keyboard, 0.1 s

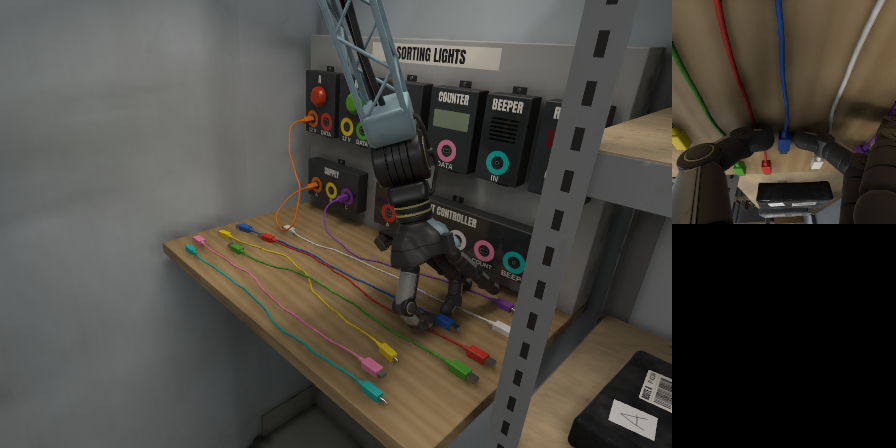R 186 440 614, 28 93 -25, 77 -6 64, 22, tips 0 -24 157, 30 125 157, 0 22 160, -30 122 159. Camera 447, 1 40 92, 100 -3 0

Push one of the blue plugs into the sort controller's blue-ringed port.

> x9 thumb 0 2 0 middle 0 -2 0
